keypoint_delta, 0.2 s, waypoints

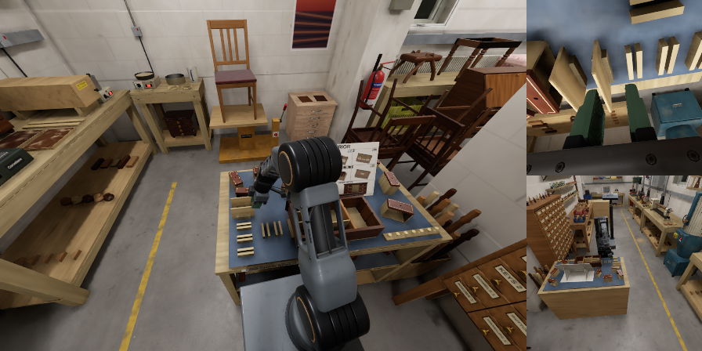R -34 642 478, -27 96 -4, 14 0 -99, 26. Base. Head -11 45. Camera 1562, 0 70 71, 100 0 0

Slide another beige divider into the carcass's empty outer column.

R452503509498500500498500500 B500500500
